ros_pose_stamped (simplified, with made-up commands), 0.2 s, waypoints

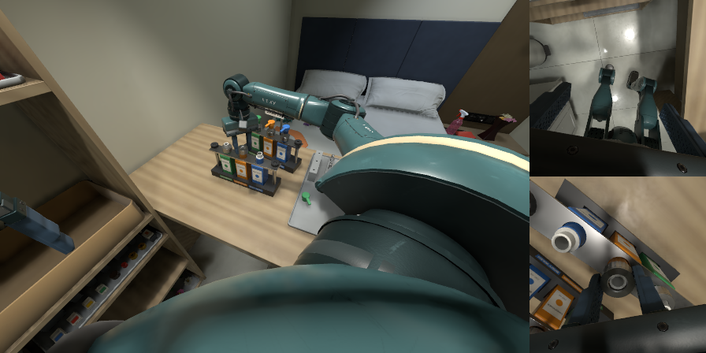R 519 -376 160, -1 2 -100, 33 95 1, 37. L 334 112 331, 0 0 -100, 0 -100 0, 110. Base. Head -45 45. Camera 87 -58 544, 50 -50 -71, -71 -71 0
right_pose: {position: {x: 0.5188, y: -0.3761, z: 0.1599}, orientation: {x: -0.165, y: -0.986, z: -0.009, w: 0.008}}
right_gripper: {position: 0.0371}
left_pose: {position: {x: 0.3343, y: 0.1122, z: 0.3306}, orientation: {x: 1.000, y: 0.000, z: 0.001, w: 0.001}}
left_gripper: {position: 0.1100}
base: {forward: 0.0000, left: 0.0000, turn_left: 0.000}
head: {pan: -0.786, tilt: 0.784}

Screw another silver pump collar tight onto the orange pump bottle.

right_pose: {position: {x: 0.5187, y: -0.3761, z: 0.1563}, orientation: {x: -0.028, y: -1.000, z: -0.010, w: 0.008}}
right_gripper: {position: 0.0327}
left_pose: {position: {x: 0.3344, y: 0.1121, z: 0.3308}, orientation: {x: 1.000, y: 0.000, z: 0.001, w: 0.001}}
base: {forward: 0.0001, left: 0.0000, turn_left: 0.000}
head: {pan: -0.784, tilt: 0.784}
